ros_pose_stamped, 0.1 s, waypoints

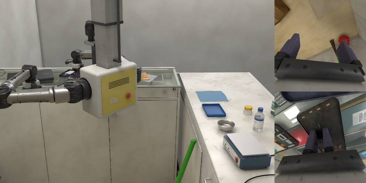R 694 -234 13, 1 1 -100, 53 -85 0, 16. L 430 291 57, 0 0 -100, 0 -100 0, 94. Base. Camera -1476 1177 866, 67 -64 -36, -69 -72 -1
right_pose: {position: {x: 0.6940, y: -0.2344, z: 0.0130}, orientation: {x: -0.961, y: -0.275, z: -0.008, w: 0.004}}
right_gripper: {position: 0.0160}
left_pose: {position: {x: 0.4298, y: 0.2910, z: 0.0572}, orientation: {x: 1.000, y: 0.000, z: 0.000, w: 0.000}}
left_gripper: {position: 0.0940}
base: {forward: 0.0000, left: 0.0000, turn_left: 0.000}

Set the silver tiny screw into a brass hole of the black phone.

right_pose: {position: {x: 0.6937, y: -0.2338, z: 0.0141}, orientation: {x: -0.962, y: -0.274, z: -0.007, w: 0.005}}
left_pose: {position: {x: 0.4291, y: 0.2911, z: 0.0577}, orientation: {x: 1.000, y: 0.000, z: 0.000, w: 0.000}}
